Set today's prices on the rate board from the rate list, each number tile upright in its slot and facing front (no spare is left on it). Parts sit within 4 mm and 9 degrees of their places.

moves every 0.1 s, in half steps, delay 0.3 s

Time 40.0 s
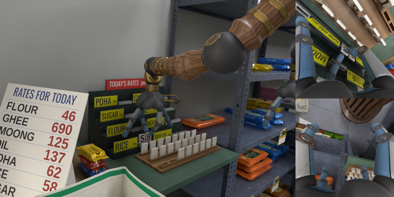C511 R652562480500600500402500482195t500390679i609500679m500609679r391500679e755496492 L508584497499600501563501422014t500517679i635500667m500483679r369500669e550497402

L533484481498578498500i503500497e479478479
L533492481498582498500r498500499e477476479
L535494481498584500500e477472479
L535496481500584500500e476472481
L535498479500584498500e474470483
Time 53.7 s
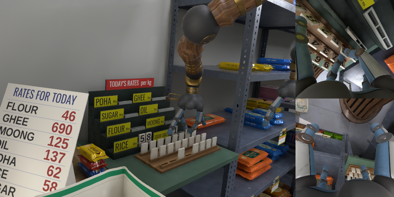C511 R652562480500600500402500482195t500390679i609500679m500609679r391500679e755497492 L557588520500600500433500574003t500510679i634500667m500488679r368500669e538477425

L502474500500418500500e514520494
L504474500500414500500
L502474500500414500500
L502474500500414500500
L500472500498414500500
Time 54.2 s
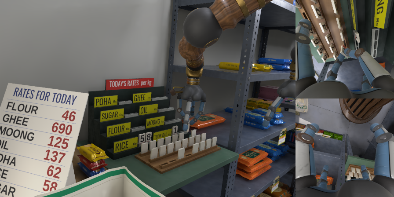C511 R652562480500600500402500482195t500390679i609500679m500609679r391500679e755497492 L557578520500600500403500523003t500511680i627500671m500488680r370500670e539481420

L500474502498414500500
L498478508500414500500e524524509
L496482512500414502500e524522515
L492494514500414502500e530524519
L494508514500414500500e536528519
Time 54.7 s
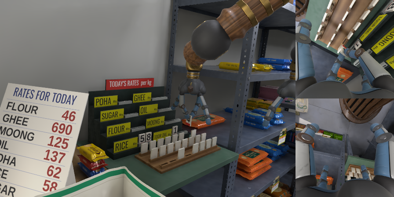C511 R652562480500600500402500482195t500390679i609500679m500609679r391500679e755497492 L556571521501600500418501443003t500511680i627500671m500488680r370500670e545489417

L494516512500414500500e538528519
L494518512500414502500e538528519
L494518510500414502500e536524519
L496520510500416502500e536522519
L492530514500426502500e531516525
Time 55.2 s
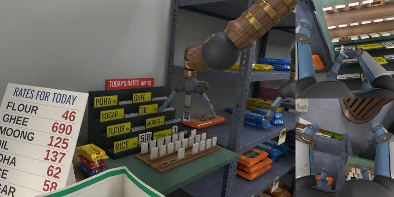C511 R652562480500600500402500482195t500390679i609500679m500609679r391500679e755497492 L554571525501600500487500401003t500511680i627500671m500488680r370500670e554497420

L487540520502440502500e525508531
L485540522502460502500e515498532
L485532520502478502500
L492516512
hold
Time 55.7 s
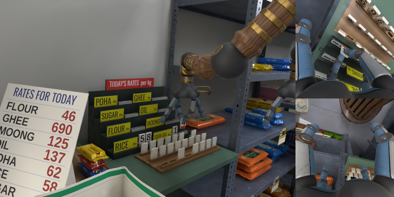C511 R652562480500600500402500482195t500390679i609500679m500609679r391500679e755497492 L551580529501600499557499418003t500511680i627500671m500488680r370500670e562502425

L502496498
hold
hold
L502500498502500502500
L502502496
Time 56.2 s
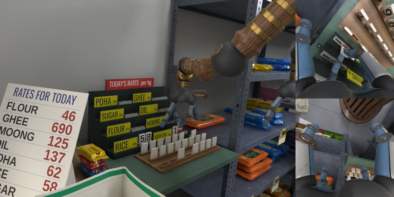C511 R652562480500600500402500482195t500390679i609500679m500609679r391500679e755497492 L548584532500600500564500424003t500511680i627500671m500488680r370500670e563502429

L504506496
L502508496
L502508498
L502508498
hold
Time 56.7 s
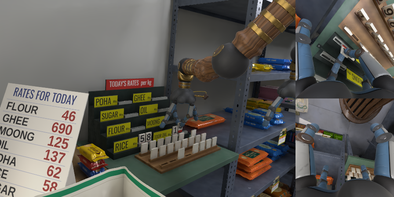C511 R652562480500600500402500482195t500390679i609500679m500609679r391500679e755497492 L549585532499600501564501424003t500511680i627500671m500488680r370500670e564502428

hold
hold
Lt500497499m500504498r498500498
Lt500501500m500501500r499500500
Lm500499500
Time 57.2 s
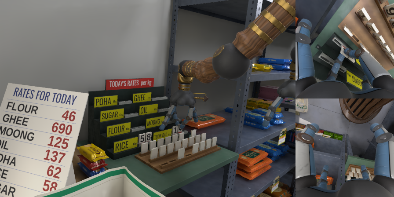C511 R652562480500600500402500482195t500390679i609500679m500609679r391500679e755496492 L549587532499600501564501423003t500511680i627500671m500488680r370500670e565503428

Lt500502500m500498500r498500499
Lt500502499m500497499
Lt500503500m500497500r502500501
Lt500503500i503500498m500497500r497500498
Lt500502500i511500493m500498500r491500493
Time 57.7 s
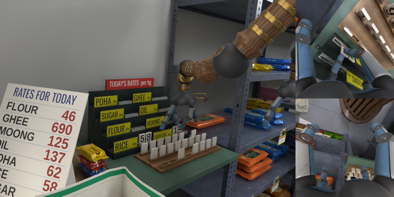C511 R652562480500600500402500482195t500390679i609500679m500609679r391500679e755496492 L549587532499600501564501423006t500512680i627500671m500487680r370500670e565503428

Li515500490m500500499r488500491
Lt500500499i514500490r493500495
L502486498t500502499i509500493m500498499
L502466496i505500496r495500495
L496442488500506500500t500502500i503500497r494500494
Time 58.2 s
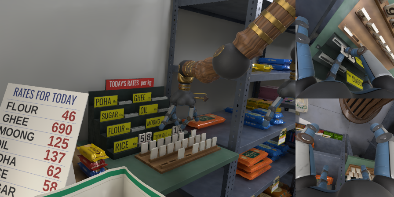C511 R652562480500600500402500482195t500390679i609500679m500609679r391500679e755496492 L549587532499600501564501423012t500516679i636500666m500484679r364500666e565503428

L489424476500512500500r494500495e475490479
L485426468500526500500e467486473
L485444466498546500500e465482475
L485462468498564500500e463476479
L487470472498574500500e460472481
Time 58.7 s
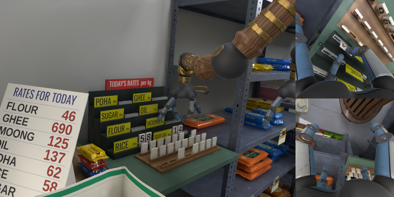C511 R652562480500600500402500482195t500390679i609500679m500609679r391500679e755497492 L547576529499600501561502421016t500518679i645500658m500482678r356500659e562502424

L487474472498580500500e458468481
L487478470498582500500e458466481
L485482468498582500500e459466479
L485484466498584500500
L485488466498584498500
